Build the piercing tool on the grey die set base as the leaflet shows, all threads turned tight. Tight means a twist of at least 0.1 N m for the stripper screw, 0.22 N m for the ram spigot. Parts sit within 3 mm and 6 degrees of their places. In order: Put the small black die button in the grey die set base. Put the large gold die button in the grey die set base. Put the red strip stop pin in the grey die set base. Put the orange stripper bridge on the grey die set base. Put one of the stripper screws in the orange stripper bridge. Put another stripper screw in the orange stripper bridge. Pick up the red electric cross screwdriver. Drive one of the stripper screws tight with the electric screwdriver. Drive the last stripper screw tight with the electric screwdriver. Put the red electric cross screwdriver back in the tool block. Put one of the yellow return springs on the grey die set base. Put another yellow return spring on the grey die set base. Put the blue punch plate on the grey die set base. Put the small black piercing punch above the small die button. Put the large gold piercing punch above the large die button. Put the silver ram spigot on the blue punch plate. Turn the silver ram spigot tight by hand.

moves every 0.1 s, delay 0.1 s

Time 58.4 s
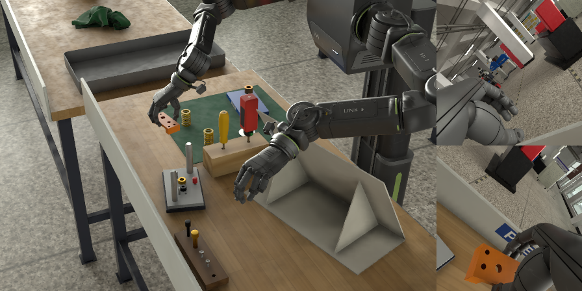C535 R465739626497600503404498472036t511513604i520559605m506564605r491536547l482535542e504677704 L518703496469590470565543562018t513476605i520445606m505445606r492467555l482467550e620655511

R525499427501526500500e497477398
R526507433501524501500e507478401
R524518442501521501500e518489409
R519530459501515501500e524508432
R512539477t504531491e524526458
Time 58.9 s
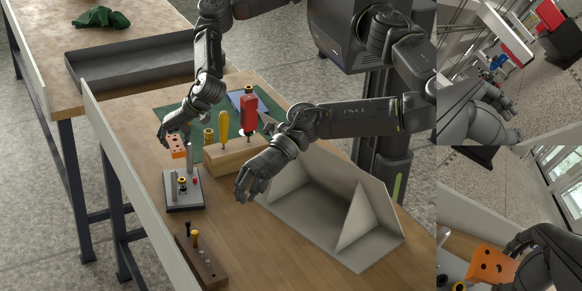C535 R474741597499600506400499506036t511513604i520559605m506564605r491536547l482535542e504672666 L518703495469590470565543562018t513476605i520445606m505445606r492467555l482467550e620655511

R506541491e521535479
R503537500e518536491
R502525502e513527496
R502513503
hold
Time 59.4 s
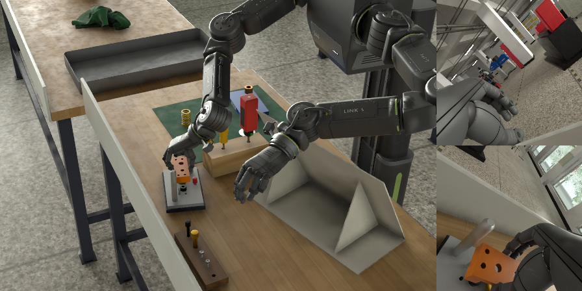C535 R477755591499600506401498513036t512513604i520559605m506563605r491536547l482535542e512682655 L518703496469590470565543562018t513476605i520445606m505445606r492466555l482467550e620655511

hold
R500499502
hold
hold
R500501502
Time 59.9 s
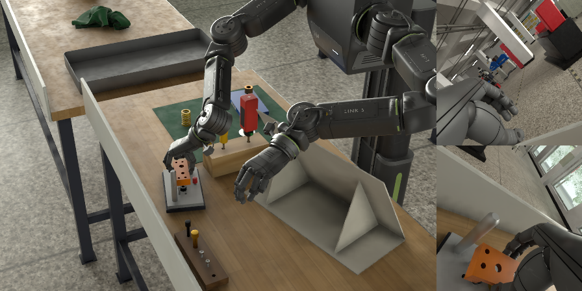C535 R477757591499600506401498513036t512513604i520559605m506563605r491536547l482535542e512684656 L518703496469590470565543562018t513476605i520445606m505445606r492466555l482467550e620655511

R500503503501501500500
R500505503e506509497
R501506502e507511497
R501505502e507512498
R501504502500500501500e506510498
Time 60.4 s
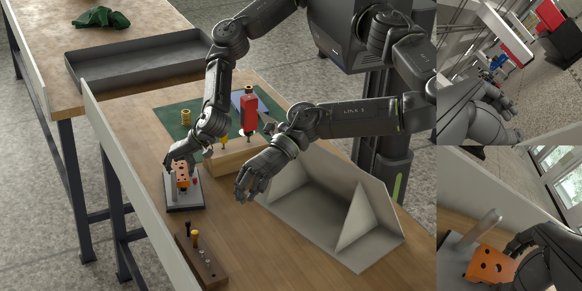C535 R476759592499600507401498514036t512513604i520559605m506563605r491536547l482535542e513686655 L518703496469590470565543562018t513476605i520445606m505445606r492466555l482467550e620655511

R501503502e506509499
R501503501e506508498
R501503501
R501503501
hold
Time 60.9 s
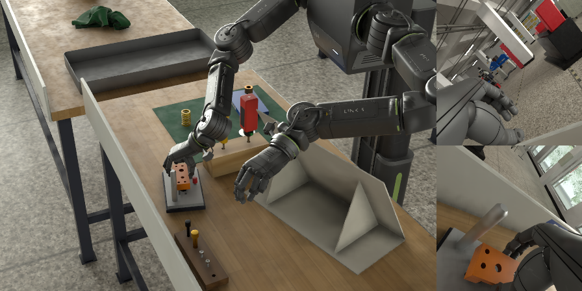C535 R476761592499600507401498514036t512513604i520559605m506563605r491536547l482535542e516690655 L518703496469590470565543562018t513476605i520445606m505445606r492466555l482467550e620655511

hold
hold
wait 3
R501498503
hold
hold
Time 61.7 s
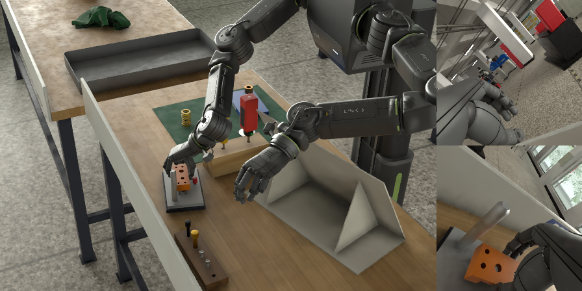C535 R476762592498600507401497514036t512513604i520559605m506563605r491536547l482535542e516690655 L518703496469590470565543562018t513476605i520445606m505445606r492466555l482467550e620655511

hold
R501503502
R501508502
R501511502
R501512502t502524495i499488497m499489497
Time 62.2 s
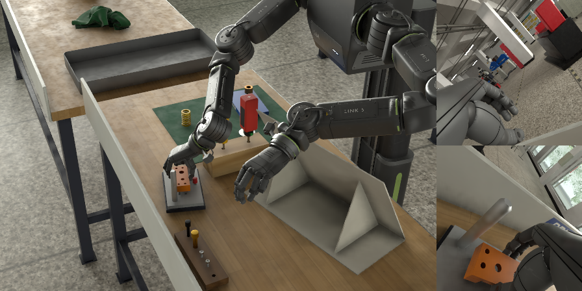C535 R477763592498600507401497514036t512513604i520559605m506563605r491536547l482535542e516691655 L518703496469590470565543562018t513476605i520445606m505445606r492466555l482467550e620655511

Rt500508499i500496499m500496499
Rt500499500i500501500m500501500
Rt500499500
Rt500499500i500502500m500502500
R501499501t500499500i500502500m500502500
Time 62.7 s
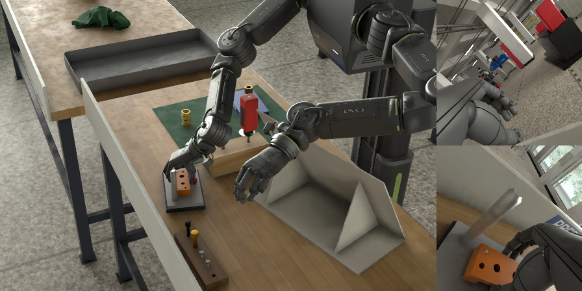C535 R476766592498600507401497514041t512510604i520561605m506565605r491536547l482535542e518692654 L518703496468590470565543562018t513476605i520445606m505445606r492466555l482467550e620655511

Rt500496500i500507500m500505500r500499501l500499501
Rt500499500m500504500r500500503
R501498501t500501500m500501500r500499505l500499503 L500498502t500501500m500499500
R501489501r500499503l500499503 L497496505501499499500
R501478502t500502500r500498504l501499505 L492496510502499497500
R501462501e481476508 L486509516505498495500
